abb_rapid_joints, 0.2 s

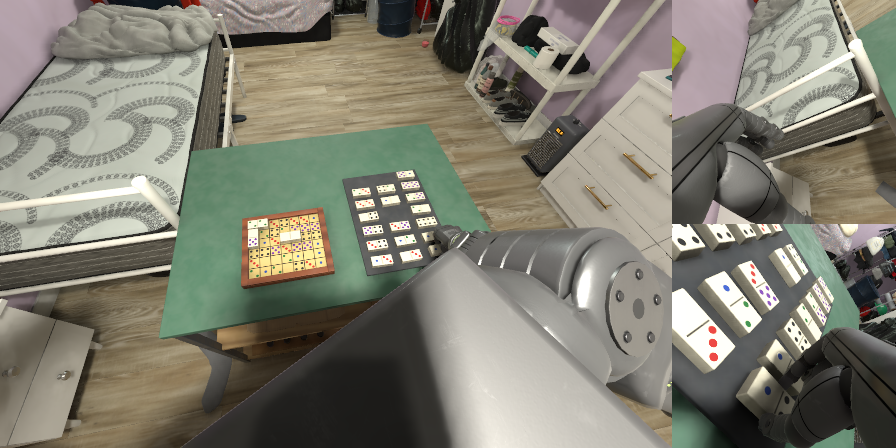R joints -56 34 24 116 9 -40 35, 226 -482 758, -7 -18 -98, 93 -37 0, 14, tips 12 22 104, 12 59 105, 5 37 53, -8 35 48, -18 34 43. L joints -55 89 74 125 80 -75 36, 433 364 1135, 0 0 -100, -100 0 0, 81, tips 13 10 103, 18 -89 104, 3 -90 105, -11 -90 102, -24 -88 86. Torso joints 761. Base. Head -35 57. Camera 109 -40 1418, 45 -31 -84, -57 -82 0
T_ROB_R: MoveAbsJ [-55.6,33.8,23.6,116.3,9.4,-40.0,34.5], vmax, fine, tool0;
T_ROB_R: g_MoveTo 13.6;
T_ROB_R: Set_thumb [12.4,21.8,104.4];
T_ROB_R: Set_index [12.2,58.7,105.1];
T_ROB_R: Set_middle [5.3,37.3,52.9];
T_ROB_R: Set_ring [-8.0,34.6,47.9];
T_ROB_R: Set_little [-18.0,33.9,43.2];
T_ROB_L: MoveAbsJ [-55.4,89.1,74.5,125.4,79.5,-75.5,35.8], vmax, fine, tool0;
T_ROB_L: g_MoveTo 80.6;
T_ROB_L: Set_thumb [12.7,10.4,103.3];
T_ROB_L: Set_index [17.7,-89.0,104.2];
T_ROB_L: Set_middle [3.4,-89.5,105.2];
T_ROB_L: Set_ring [-10.5,-90.1,102.1];
T_ROB_L: Set_little [-23.7,-87.9,85.7];
Set_torso [760.6];
Set_base [0.0,0.0,0.0];
Set_head [-34.7,56.9];

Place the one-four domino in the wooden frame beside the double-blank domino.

T_ROB_R: MoveAbsJ [-58.7,36.8,26.3,122.5,13.8,-42.3,31.3], vmax, fine, tool0;
T_ROB_R: g_MoveTo 0.0;
T_ROB_R: Set_thumb [13.4,32.9,101.8];
T_ROB_R: Set_index [14.3,48.5,102.4];
T_ROB_R: Set_middle [5.3,36.8,53.5];
T_ROB_R: Set_ring [-9.0,35.6,46.9];
T_ROB_R: Set_little [-18.0,34.9,43.2];
T_ROB_L: MoveAbsJ [-55.3,89.2,74.6,125.2,79.7,-75.6,35.7], vmax, fine, tool0;
Set_torso [759.2];
Set_base [0.0,0.1,0.0];
